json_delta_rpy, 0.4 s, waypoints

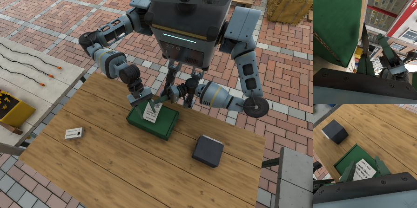R 524 -4 174, 37 53 -77, 82 -57 0, 56. L 430 -3 139, 75 -65 -10, 13 0 99, 0. Base. Camera 768 209 828, -41 -26 -87, -44 89 -6

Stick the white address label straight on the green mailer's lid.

{"right": {"position": {"x": 0.0, "y": 0.0, "z": -10.0}, "rotation": {"roll": 0.0, "pitch": -0.3, "yaw": 0.5}, "grip": 0.15}, "left": {"position": {"x": 0.0, "y": 0.0, "z": -6.0}, "rotation": {"roll": 0.0, "pitch": 0.1, "yaw": -0.1}}, "base": {"forward": -0.9, "left": -0.3, "turn_left": 0.0}}
